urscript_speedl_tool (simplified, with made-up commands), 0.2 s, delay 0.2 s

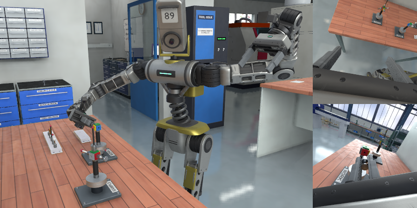R -289 350 1116, 59 0 -81, -68 -53 -50, 15. L 330 87 905, -62 74 -27, -46 -6 89, 110. Base. Camera 486, 0 23 97, 100 1 0

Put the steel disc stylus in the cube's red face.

right: speedl(in_tool([0.000, 0.000, 0.009, -0.01, 0.01, -0.04]), a=5)
right: rq_move(229)
left: speedl(in_tool([0.000, 0.000, 0.000, 0.00, 0.00, 0.00]), a=5)
left: rq_move(0)
set_base([0.000, 0.000, 0.00])
